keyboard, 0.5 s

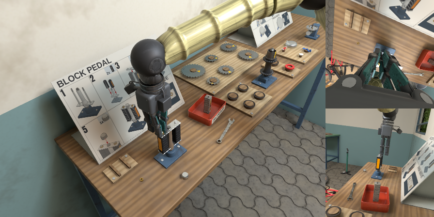R -47 520 507, 1 100 0, 67 -1 74, 10. Camera 667, -4 66 75, 100 6 0

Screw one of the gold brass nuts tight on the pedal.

> a4 r3 s15 q53 z15
